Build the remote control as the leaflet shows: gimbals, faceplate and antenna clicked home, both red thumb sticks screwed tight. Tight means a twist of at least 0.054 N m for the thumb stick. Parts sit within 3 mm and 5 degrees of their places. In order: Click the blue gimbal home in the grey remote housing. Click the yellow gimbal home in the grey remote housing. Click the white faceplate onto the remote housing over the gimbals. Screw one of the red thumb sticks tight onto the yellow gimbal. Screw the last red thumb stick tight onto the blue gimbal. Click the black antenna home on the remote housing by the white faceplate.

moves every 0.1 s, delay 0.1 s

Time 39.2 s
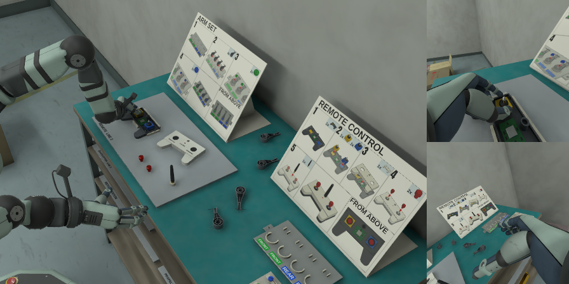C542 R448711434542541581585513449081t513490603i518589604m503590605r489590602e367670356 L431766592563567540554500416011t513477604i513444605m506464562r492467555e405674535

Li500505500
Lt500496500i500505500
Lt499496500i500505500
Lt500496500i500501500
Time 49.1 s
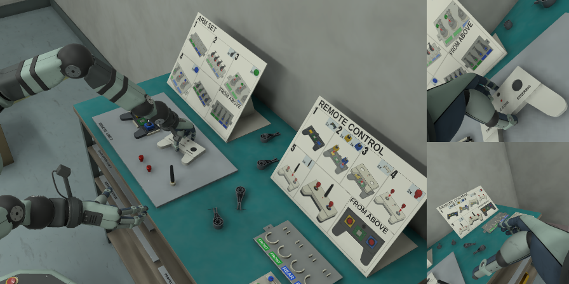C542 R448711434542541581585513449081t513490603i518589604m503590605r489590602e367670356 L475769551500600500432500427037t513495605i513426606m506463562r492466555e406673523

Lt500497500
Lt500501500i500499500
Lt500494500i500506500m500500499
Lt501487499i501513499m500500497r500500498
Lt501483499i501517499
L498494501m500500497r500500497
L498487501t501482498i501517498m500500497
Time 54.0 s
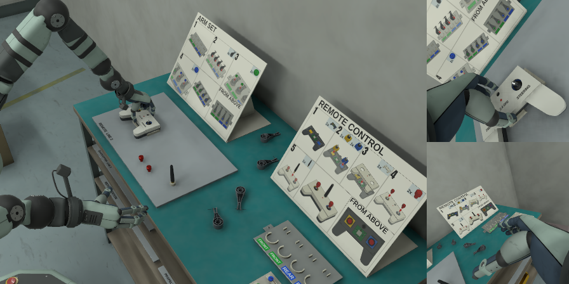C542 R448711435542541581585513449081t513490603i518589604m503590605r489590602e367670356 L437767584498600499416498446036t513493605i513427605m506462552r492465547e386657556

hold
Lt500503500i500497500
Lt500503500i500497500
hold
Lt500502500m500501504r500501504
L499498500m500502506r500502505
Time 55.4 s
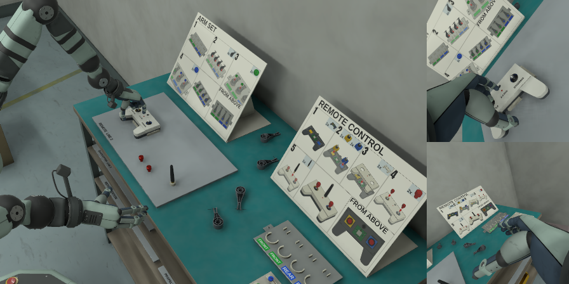C542 R448711435542541581585513449081t513490603i518589604m503590605r489590602e367670356 L428761579500600500416500446042t512498605i513423605m505464562r492466555e381650553

L496506498
L499507500
L499507501
L498507501
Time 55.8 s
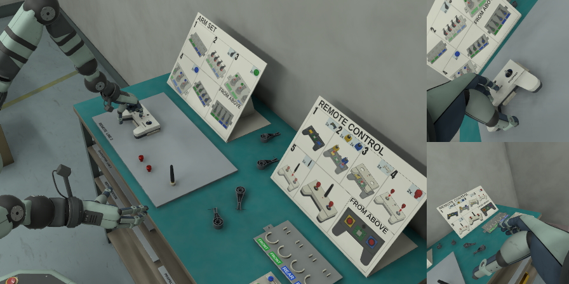C542 R448711435542541581585513449081t513490603i518589604m503590605r489590602e367670356 L427764579500600500416500446041t512498605i513424605m505464562r492466555e382652554

L496510501
L496513502
L496515502
L496517503
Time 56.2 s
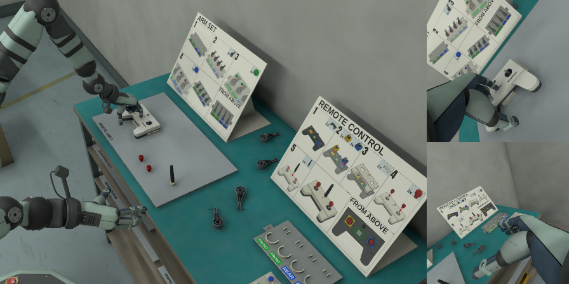C542 R447711434542540581585513449081t513490603i518589604m503590605r489590602e367670356 L427765578503600502416504447042t512498605i512422605m505464562r492466555e383653555

Li500502501
hold
L497511502
L498505502
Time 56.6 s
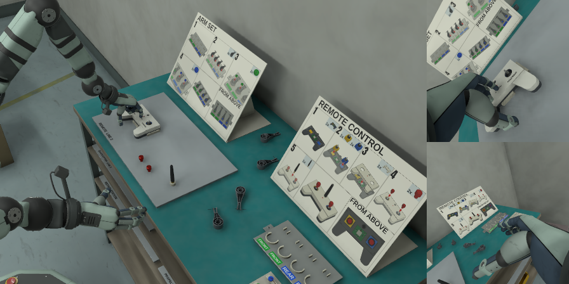C542 R447711434542540581585513449081t513490603i518589604m503590605r489590602e368670356 L427765578504600502416505447042t512498605i512422605m505464562r492466555e383653556

L500497501
L500490501i501502501
L499489500i501502500
Li500500499
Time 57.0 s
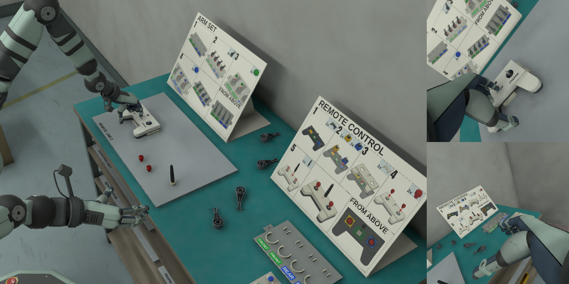C542 R448711435542541581585513449081t513490603i518589604m503590605r489590602e367670356 L428762579500600500416500446041t512498605i513425606m505464562r492466555e381650553

Li500499499
hold
hold
Lt500502500i501498501m500500504
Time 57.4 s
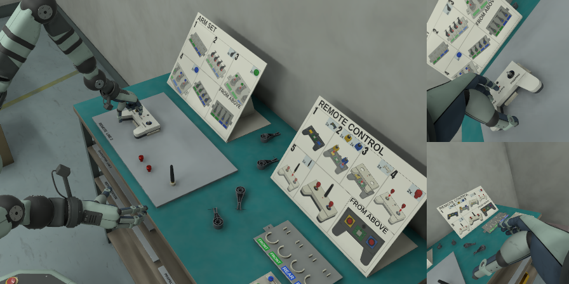C542 R448711435542541581585513449081t513490603i518589604m503590605r489590602e367670356 L427762579500600500416500446041t512497605i513424605m505464562r492466555e380650553

Lt500506500i503493501m499496519
Lt500510499i505490499m499480535
Lt500511498i506490498m500454537
Li502494498m501454524
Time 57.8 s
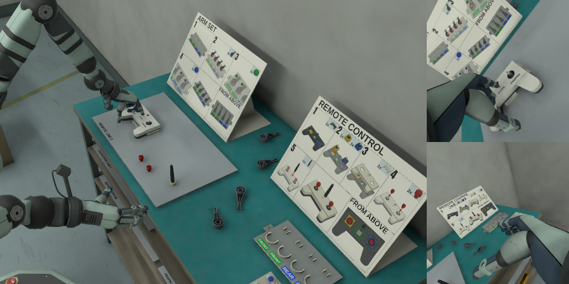C542 R448711435542541581585513449081t513490603i518589604m503590605r489590602e367670356 L427762579500600500416500446063t512506604i518414605m504446597r492466555e380650553

Li502497499m501465508
Li501499500m501484500
hold
hold
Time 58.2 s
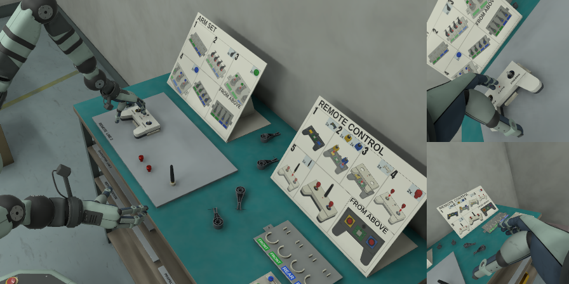C542 R448711435542541581585513449081t513490603i518589604m503590605r489590602e367670356 L427762579500600500416500446081t512510603i519411604m505412605r492466555e380650553

Lm500499500
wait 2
L499493500t500495501i500504501m500501500
L500489497t500490501i500507501m500505500
L504490484500498500500t500488501i500510501m500508500
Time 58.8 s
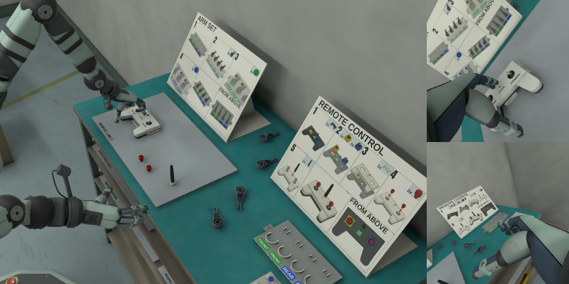C542 R448711435542541581585513449081t513490603i518589604m503590605r489590602e367670356 L427760579500600500416500446081t512508603i520413605m506411605r492466555e379648552

L508496469500495500500t500488501i500510500m500511500
L512498456500492500500t500488500i500510500m500511500
L514499449500489501500t500488500i500511500m500511500
L514499447500487501500t500488500i500511500m500511500
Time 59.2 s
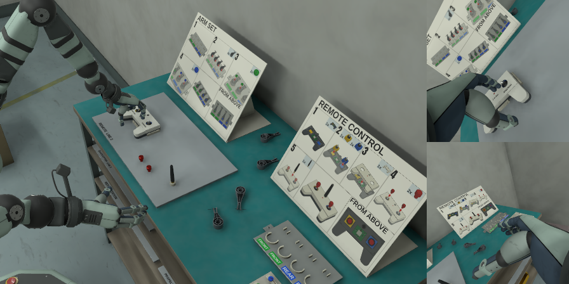C542 R448711435542541581585513449081t513490603i518589604m503590605r489590602e367670356 L432759565500600499420500439056t512493604i519426605m505424605r492466555e386647535

L515499448500487500500t500490500i500511500m500511500
L514499451499487500500t500497500i500505500m500512500
L512500456499488501500t500497500i500505500m500505500
L509503467500490500500t500498500i500504500m500505500
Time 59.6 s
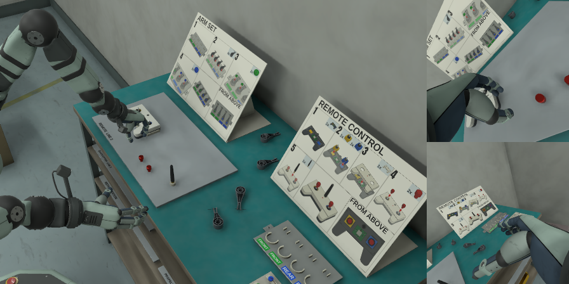C542 R448711434542541581585513449081t513490603i518589604m503590605r489590602e367670356 L438758543499600499433498426034t512484604i519437605m505437605r492466555e390649514

L506505479500493500500t501486497i500508498m500506498r500500499
L503504490t501500500i500501500m500501500r500501500
Lt501496500i500502500m500502500r500501500
L499500501t500505501i500498501m500498501r500500501
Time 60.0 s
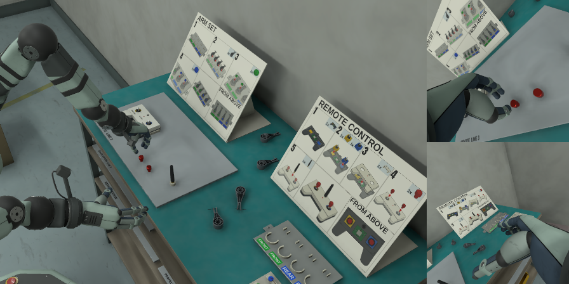C542 R448711434542541581585513449081t513490603i518589604m503590605r489590602e367670356 L441760534498600499439498420023t513477604i519442605m505441604r492467555e391652509

hold
hold
hold
hold
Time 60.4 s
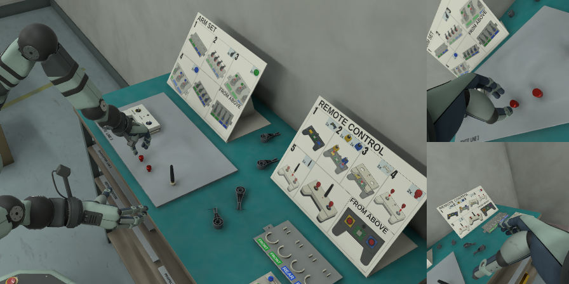C542 R448711434542541581585513449081t513490603i518589604m503590605r489590602e367670356 L441760534499600499439498421028t513481604i519441605m505440605r492466556e391652509

L499500502
hold
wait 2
L499505500
L498510500
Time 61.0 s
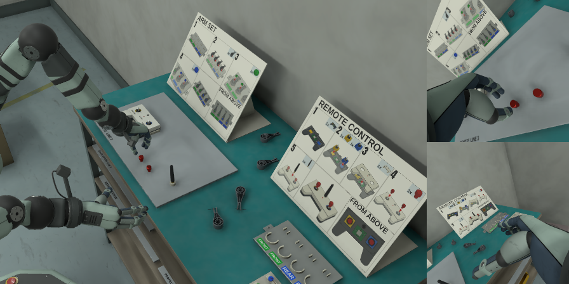C542 R448711434542541581585513449081t513490603i518589604m503590605r489590602e367670356 L441760535499600498439498421028t513481604i519441605m505440605r492466556e392652509

L498514500
L499514500
L499512500
L499508501
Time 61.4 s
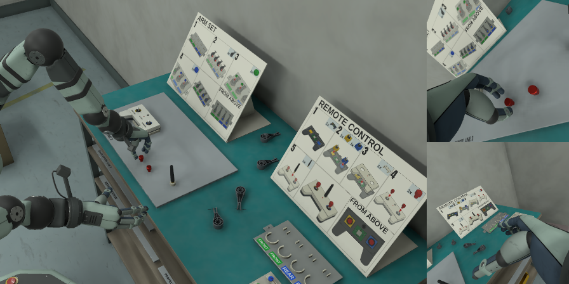C542 R448711434542541581585513449081t513490603i518589604m503590605r489590602e367670356 L441766534498600498439498421028t513481604i519441605m505440605r492466556e395656509

L499504501
hold
hold
Lt500498500i500502500m500502500
Lt500495500i500505500m500505500
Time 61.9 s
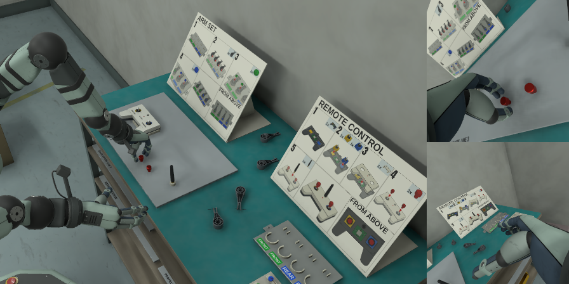C542 R448711434542541581585513449081t513490603i518589604m503590605r489590602e367670356 L440768534499600498439498421027t513481604i519441605m505440605r492466556e396657509

hold
Lt500496500i500505500m500505500
Lt500496500i500505500m500505500
Li500505500m500505500
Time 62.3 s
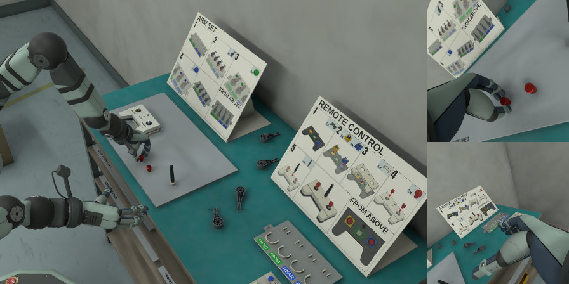C542 R448711434542541581585513449081t513490603i518589604m503590605r489590602e367670356 L440768534499600498439498421016t513475604i520447606m505446605r492466556e396657509

Lt500496500i500506500m500505500
Lt500496500i500506500m500505500
Lt500501500i500501499m500505500
Lt500497499i500503499m500501499r500500499
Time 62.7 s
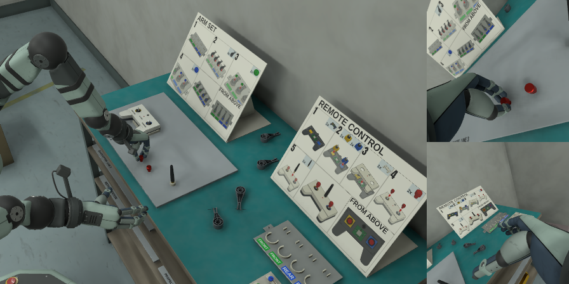C542 R448711434542541581585513449081t513490603i518589604m503590605r489590602e367670356 L441768534499600499439498421011t513475605i520451606m506451606r492466556e396657509

Lt500494498i499504498m500501498r500500498
L499497500i500503499m500500499r500500497
L499493500m500501499
L499487501t501495499m500502500r500500498
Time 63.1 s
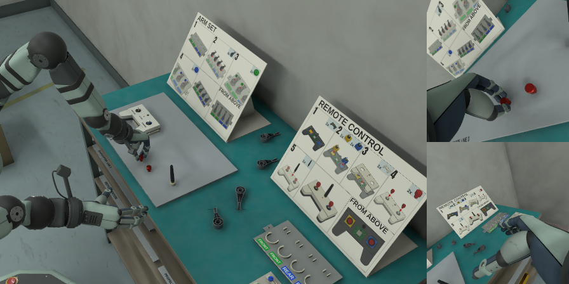C542 R448711434542541581585513449081t513490603i518589604m503590605r489590602e367670356 L441767534498600498439498421010t512474604i520451606m506450605r492466553e395656509

L499483502500499500500i499504499r500499498
L498483508500493500500
L497484516500485500500
L496484523500474500500
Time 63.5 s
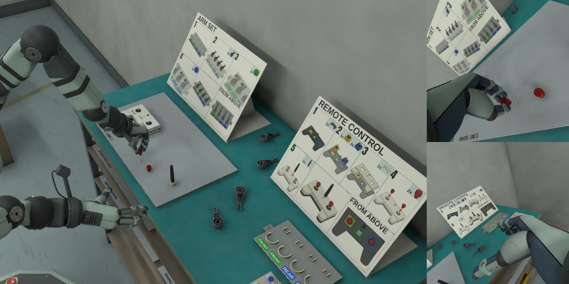C542 R448711434542541581585513449081t513490603i518589604m503590605r489590602e367670356 L440760537499600498448498415010t512474604i520451606m506451605r492465551e391652510

L495484528501465500500
L495486531501459500500
L495489532501457501500
L494493533501456501500
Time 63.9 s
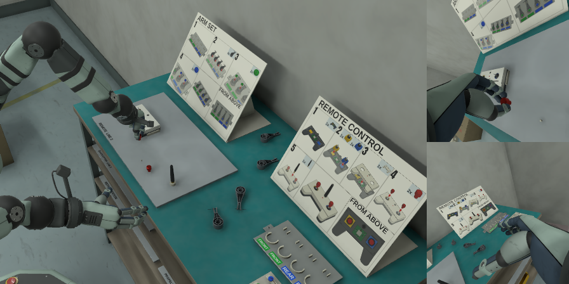C542 R448711434542541581585513449081t513490603i518589604m503590605r489590602e367670356 L438754549500600498501498400010t512474604i520452606m506451605r492465551e393653514

L494496534501456501500t502494499r500500499
L494499534501456500500m499503499
L494500533501456500500
L493500533501456501500
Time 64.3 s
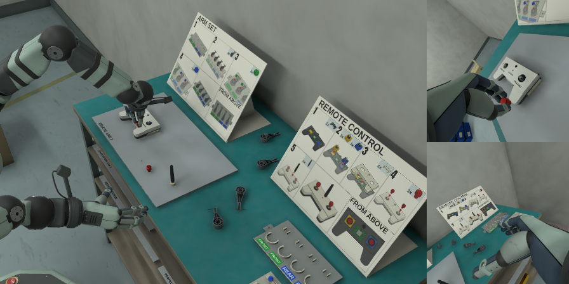C542 R448711434542541581585513449081t513490603i518589604m503590605r489590602e367670356 L436753563500600499561499421010t513474605i520451606m505451605r492465551e400662524

L493499534501456501500m500502499
L494500533501457500500
L494500533500457500500
L494500533500458500500
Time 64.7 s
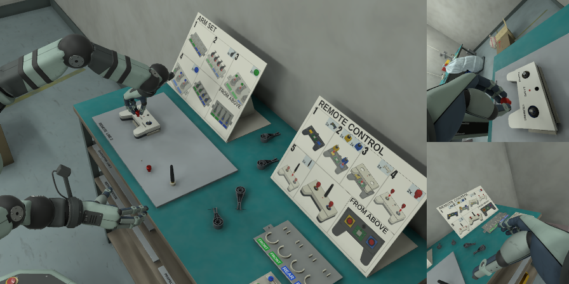C542 R448711434542541581585513449081t513490603i518589604m503590605r489590602e367670356 L434753578500600500597500474010t513474605i520451606m505452605r492465551e406675535

L494500533501461500500
L495501530501470500500
L495502527500480500500
L496505518500490500500
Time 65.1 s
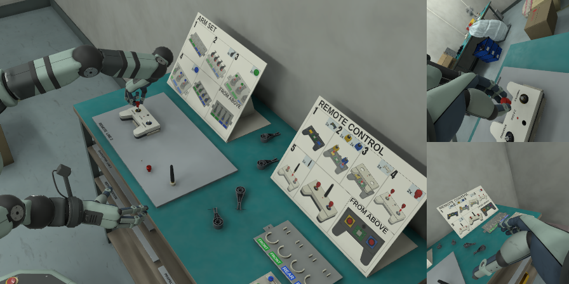C542 R448711435542541581585513449081t513490603i518589604m503590605r489590602e367670356 L432754591500600500598500519010t513474605i520451606m505452605r492465551e407690547

L497507509
L498505502
hold
hold
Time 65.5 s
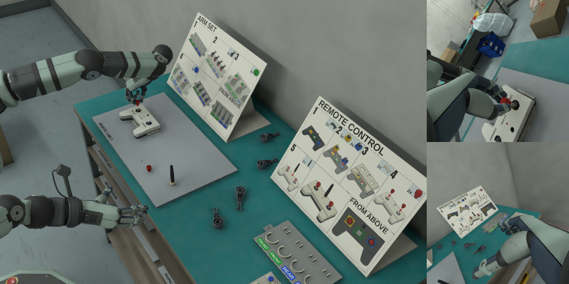C542 R448711435542541581585513449081t513490603i518589604m503590605r489590602e367670356 L431756593500600500598500522010t513474605i520451606m505452605r492465551e406693550

hold
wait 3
L498499498t500494498m500501499
hold
hold
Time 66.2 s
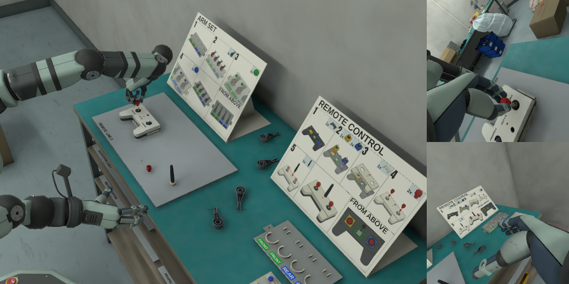C542 R448711435542541581585513449081t513490603i518589604m503590605r489590602e367670356 L431756593500600500598500521010t513474605i520451606m505451605r492465551e406692550

hold
L499501499
L500502499
L499503499
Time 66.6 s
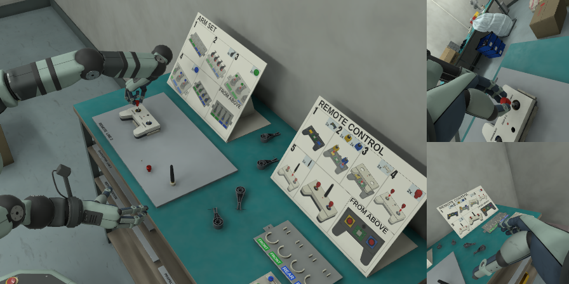C542 R448711435542541581585513449081t513490603i518589604m503590605r489590602e367670356 L431757593500600500598500521010t513474604i520451606m505451605r492465551e406693550

L499503499
L498504500
L498503500
L498502500
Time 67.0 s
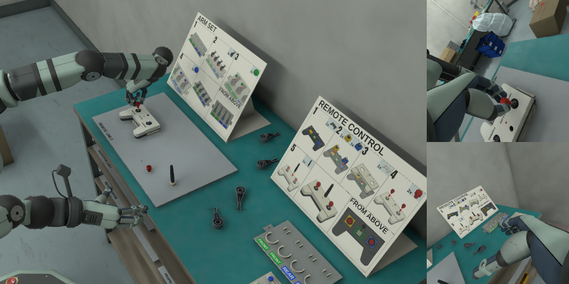C542 R448711435542541581585513449081t513490603i518589604m503590605r489590602e367670356 L432758593500600500598500521010t513474604i520451606m505451605r492465551e406694550

L499502499
hold
hold
hold
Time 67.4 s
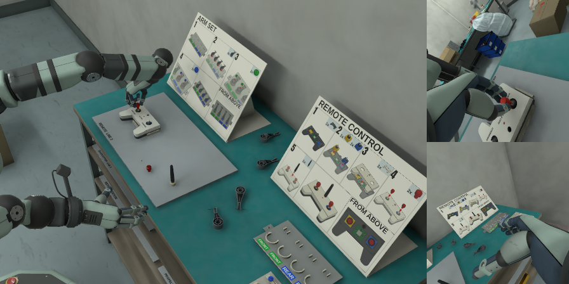C542 R448711435542541581585513449081t513490603i518589604m503590605r489590602e367670356 L431759593500600500598500521010t513473604i520451606m505451605r492465551e406694550

L498499499500507499500
L498499499500516499500
L498499499500526500500
L498499499500533500500
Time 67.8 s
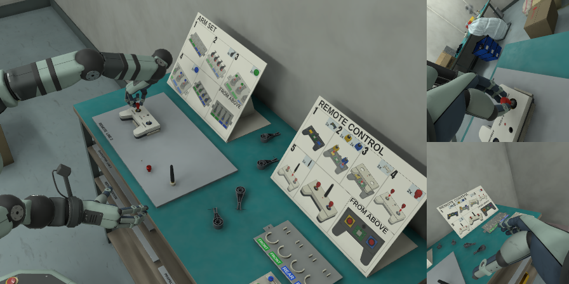C542 R448711435542541581585513449081t513490603i518589604m503590605r489590602e367670356 L431759593501600500600499506010t513473604i520451606m505451605r492465551e407689547

L498499499500537500500
L498500500500538500500
L498500500500539500500
L498500500500538500500
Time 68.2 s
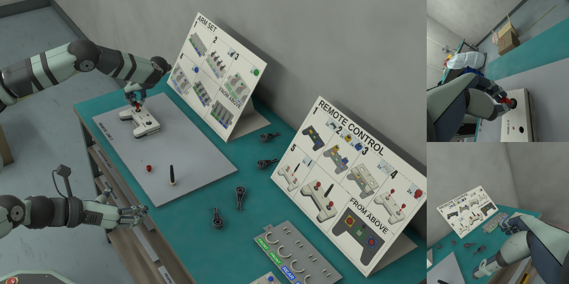C542 R448711435542541581585513449081t513490603i518589604m503590605r489590602e367670356 L431759593500600500589500454010t513473604i520451606m505451605r492465551e405676542

L498500500500538500500e490472489
L498500500500538500500
L498500500500538499500
L499500501500536499500
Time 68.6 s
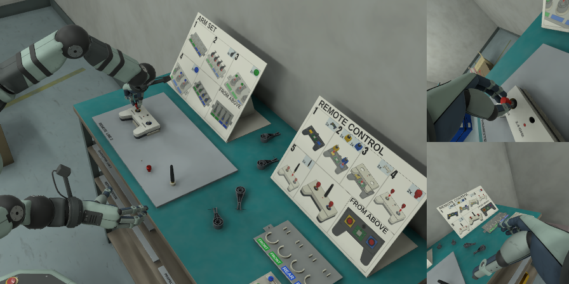C542 R448711434542541581585513449081t513490603i518589604m503590605r489590602e367670356 L431759593500600500551500414010t513473604i520451606m505451605r492465551e400664538

L498500501500530500500
L498500500500521500500
L499500500500511500500
hold
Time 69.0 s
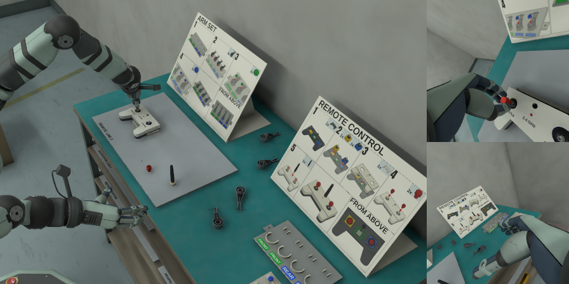C542 R448711435542541581585513449081t513490603i518589604m503590605r489590602e367670356 L431759593501600501515501401010t514473604i520450606m505451605r492465551e397660538

Lt499495499i499506498
L499500500500500500500
hold
L498500500499501500500
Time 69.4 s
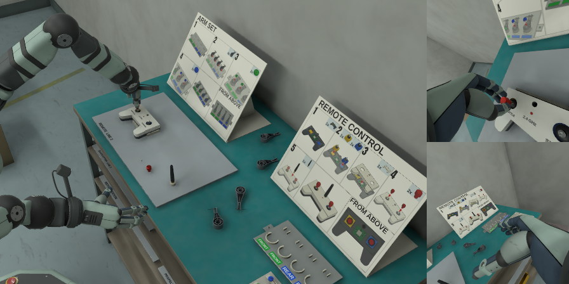C542 R448711435542541581585513449081t513490603i518589604m503590605r489590602e367670356 L431759593500600501513501401010t513473604i521451606m505451605r492465551e397660538

L499500500499508500500
L499500500500516500500
L499500500500527500500
L499500500500535500500
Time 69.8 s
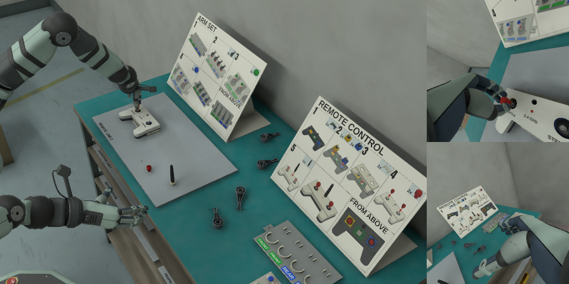C542 R448711435542541581585513449081t513490603i518589604m503590605r489590602e367670356 L431759593500600500497500400010t513473604i521451606m505451605r492465551e394657539

L499501500499539499500
L499501500499540499500
L499501500499541500500
L500501500500541500500
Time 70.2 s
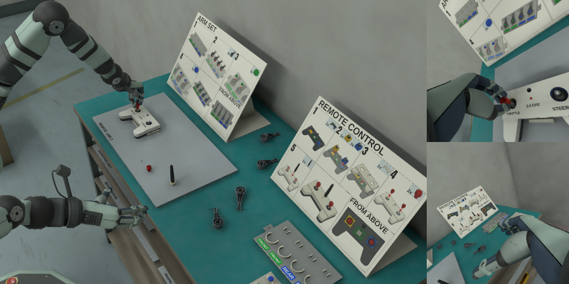C542 R448711435542541581585513449081t513490603i518589604m503590605r489590602e367670356 L431759593501600500444500417009t512473604i521451606m505451605r492465551e387653548

L500501500500540500500
L500500500499540500500
L500500500499541500500
L499500500500540499500
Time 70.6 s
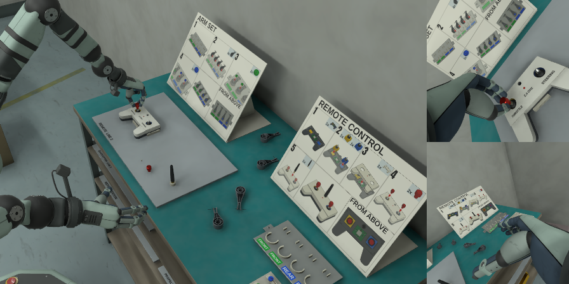C542 R448711435542541581585513449081t513490603i518589604m503590605r489590602e367670356 L431759593500600500408500462009t512473604i521452606m505451605r492465551e379654561

L499500500500532499500t501495499i499504499m500501500
L499500500500523500500t502494499
L499500500500513500500
hold
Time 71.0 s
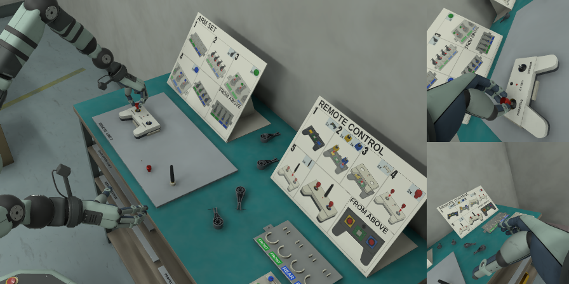C542 R448711435542541581585513449081t513490603i518589604m503590605r489590602e367670356 L431759594501600501400501503010t513473605i521451606m505451605r492465551e376658567

hold
L499500500500507500500
L499500500500516500500
L499500500500527500500
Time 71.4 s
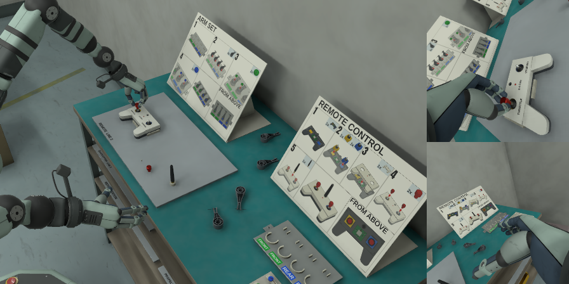C542 R448711435542541581585513449081t513490603i518589604m503590605r489590602e367670356 L431759593501600501401501512010t513473605i521451606m505451605r492465551e376660569

L500500500500535500500
L499500500499539500500
L499500500499539500500
L499500500500539500500
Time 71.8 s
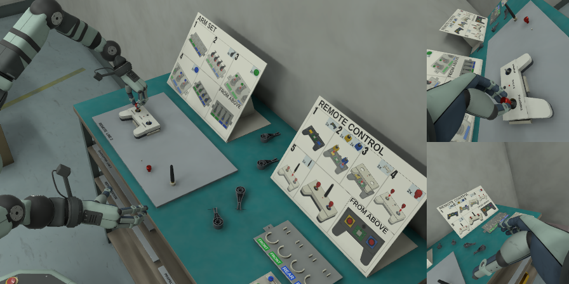C542 R448711435542541581585513449081t513490603i518589604m503590605r489590602e367670356 L431759593500600500419500558009t514473605i521451606m505451605r492465551e377670576

L499500500500539500500
L499500499500539500500
L499500500500539500500
L499500500500540499500t499494498i498505498
